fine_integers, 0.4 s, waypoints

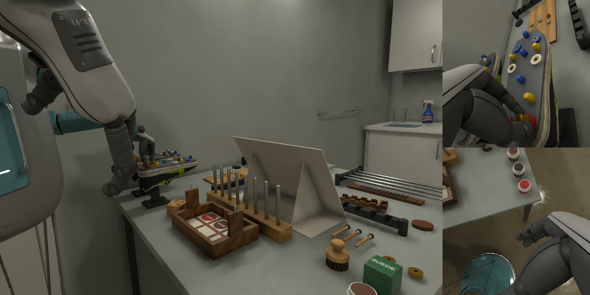R 412 -6 379, -72 23 -65, 69 19 -69, 96, tips 15 -12 123, 21 106 124, 4 106 125. L 5 595 188, -1 -1 -100, 2 -100 1, 4, tips 16 -34 124, 16 -60 125, 7 -45 63. Base. Camera 655 -189 416, -38 91 -18, 92 38 -4
41213,-639,37855,-15632,-17214,4422,9600,1503,-1205,12306,2121,10566,12424,404,10634,12532,536,59546,18787,31328,237,-136,386,1563,-3354,12442,1588,-5969,12528,665,-4511,6251,0,0,0

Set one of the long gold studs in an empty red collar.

41239,-577,37854,-15637,-17214,4429,9600,1500,-1198,12309,2123,10560,12426,403,10630,12534,566,59590,18692,28951,-12151,-33,0,1730,-4571,12088,1779,-4773,12132,659,-4513,6327,1,32,-3
